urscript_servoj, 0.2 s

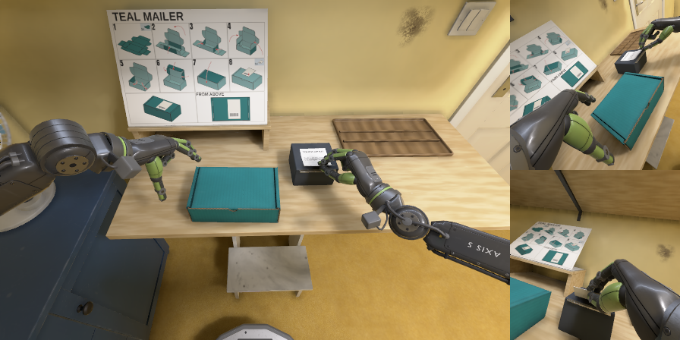R joints 37 67 -69 115 -71 -27 157, 505 -181 970, 59 59 -55, 68 1 74, 0, tips 16 40 123, 24 51 125, 7 51 124, -10 42 56, -22 42 51. L joints 51 65 -49 127 67 -58 31, 438 173 1007, 5 -21 -98, -87 48 -15, 96, tips 15 13 123, 24 -105 124, 6 -107 125, -10 -40 66, -22 -40 59. Torso joints 444. Base. Head 0 49. Camera 101 0 1410, 66 0 -75, 0 -100 0
servoj([0.6385, 1.1737, -1.2080, 2.0040, -1.2366, -0.4710, 2.7326]) # right
rq_move(255) # right
set_thumb([0.016, 0.040, 0.123]) # right
set_index([0.024, 0.051, 0.125]) # right
set_middle([0.007, 0.051, 0.124]) # right
set_ring([-0.010, 0.042, 0.056]) # right
set_little([-0.022, 0.042, 0.051]) # right
servoj([0.8872, 1.1319, -0.8534, 2.2117, 1.1639, -1.0183, 0.5387]) # left
rq_move(0) # left
set_thumb([0.015, 0.013, 0.123]) # left
set_index([0.024, -0.105, 0.124]) # left
set_middle([0.006, -0.107, 0.125]) # left
set_ring([-0.010, -0.040, 0.066]) # left
set_little([-0.022, -0.040, 0.059]) # left
set_torso([0.444])
set_base([0.000, 0.000, 0.0000])
set_head([0.0003, 0.8486])

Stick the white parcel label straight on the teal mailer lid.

servoj([0.7061, 1.1948, -1.2024, 2.0313, -1.0687, -0.4104, 2.6334]) # right
set_thumb([0.016, 0.054, 0.118]) # right
set_index([0.022, 0.043, 0.121]) # right
set_middle([0.006, 0.047, 0.122]) # right
set_ring([-0.010, 0.043, 0.056]) # right
set_little([-0.022, 0.042, 0.050]) # right
servoj([0.8867, 1.1331, -0.8531, 2.2135, 1.1637, -1.0180, 0.5396]) # left
set_index([0.024, -0.105, 0.125]) # left
set_base([0.000, 0.000, -0.0001])
